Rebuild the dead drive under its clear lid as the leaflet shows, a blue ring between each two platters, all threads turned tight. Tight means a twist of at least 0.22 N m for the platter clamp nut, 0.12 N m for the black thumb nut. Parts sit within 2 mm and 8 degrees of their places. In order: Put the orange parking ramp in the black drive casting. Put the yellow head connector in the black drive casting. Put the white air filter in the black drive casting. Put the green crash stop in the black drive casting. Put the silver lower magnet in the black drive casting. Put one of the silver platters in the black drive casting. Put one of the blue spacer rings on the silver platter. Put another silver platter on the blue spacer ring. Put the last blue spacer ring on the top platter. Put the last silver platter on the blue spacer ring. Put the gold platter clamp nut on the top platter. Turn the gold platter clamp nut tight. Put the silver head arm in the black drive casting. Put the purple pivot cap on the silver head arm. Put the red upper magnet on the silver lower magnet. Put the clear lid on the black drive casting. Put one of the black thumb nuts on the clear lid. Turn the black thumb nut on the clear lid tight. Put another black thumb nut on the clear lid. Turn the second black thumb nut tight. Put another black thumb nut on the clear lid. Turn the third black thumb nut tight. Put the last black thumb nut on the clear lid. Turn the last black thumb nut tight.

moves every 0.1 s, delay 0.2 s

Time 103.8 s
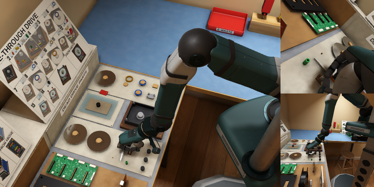C552 R485787403500600500401500513000t518536606i519553608m506544572e532648401

R503488502m500500497
R504488504500501499500t500504498m500500497
R508488508500502496500
R513483514500503493500m500500497
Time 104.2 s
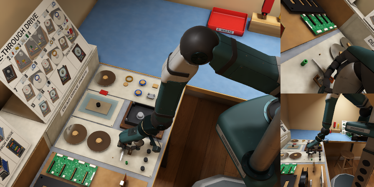C552 R486784404500600500401500513000t518537606i520552608m506544568e534644401

R521481521500504491500
R527482528499505488500m500500497
R527487528499506488500
R521493523499505490500
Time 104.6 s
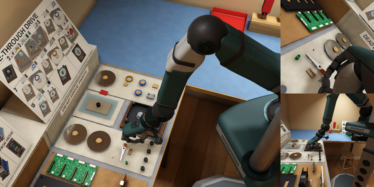C552 R493777410510599499402510518000t518537606i520552608m506544565e540636406

R516498517499503493500m500501499
R511499512499502495500
R512500514499503494500
R517501520498505492500
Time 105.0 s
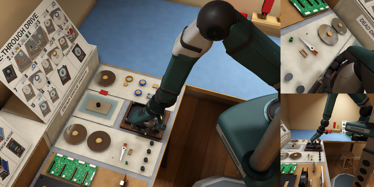C552 R501775418523597497405523523000t518537606i520552608m506544563e544633410

R522504523498506491500
R522506523498505491500
R517507518498504493500
R509507511
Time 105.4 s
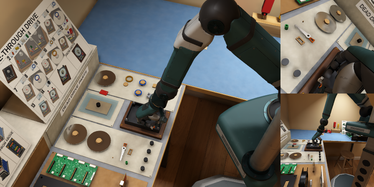C552 R509775425532594492410533529000t518537606i520552608m506545563e546633416

R504505505500501498500
hold
hold
hold
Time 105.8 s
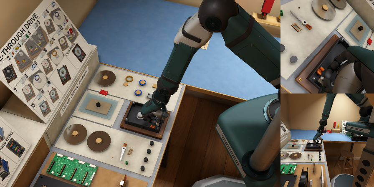C552 R513778429537592489413539531000t518537606i520552608m506545563e545634418

R502501499502502505500
R503501498504503511500
R505502498505503514500
R504502498505503514500
